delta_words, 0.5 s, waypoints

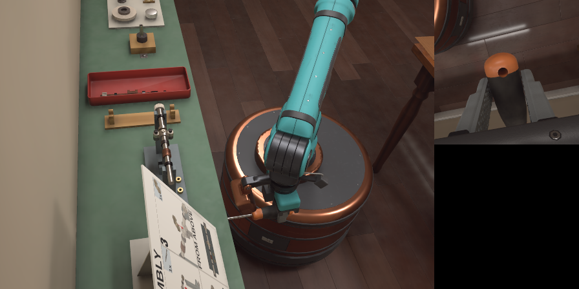R 222 871 552, 11 99 2, 19 0 -98, 33. Camera 1684, 6 75 66, 100 -8 0

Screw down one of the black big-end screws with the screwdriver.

R left 31 up 89 near 6 tipnear 1 tipleft 5 close 33
